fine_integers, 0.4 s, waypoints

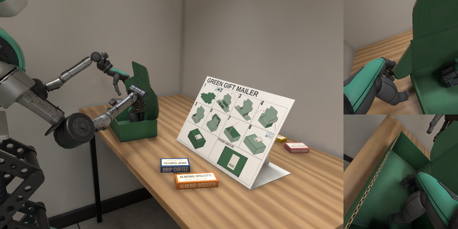R 558 -10 797, 10 -1 -99, 25 97 1, 80, tips 15 -1 124, 21 94 126, 4 94 125, -13 95 121, -28 96 106. L 594 193 919, -1 -41 -91, -100 6 -2, 41, tips 15 -20 124, 21 -77 125, 4 -75 125, -12 -75 121, -27 -77 109. Base. Camera 82 -1082 1265, 50 80 -32, 85 -53 1
55755,-1014,79693,3918,30146,5,8005,1503,-106,12426,2115,9389,12584,402,9410,12517,-1270,9463,12144,-2812,9614,10645,59390,19291,91929,19289,-20477,4316,4121,1464,-1984,12444,2099,-7747,12543,379,-7462,12545,-1233,-7528,12150,-2741,-7714,10923,0,0,0

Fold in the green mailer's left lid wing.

55627,-1131,78019,3894,30243,-101,7816,1778,258,12527,2211,9746,12519,405,9351,12518,-1268,9418,12178,-2804,9691,10604,56383,15556,91478,19192,-20479,4235,3876,1461,-1975,12443,2098,-7236,12557,381,-7511,12541,-1234,-7583,12163,-2734,-7714,10924,1,-10,-2
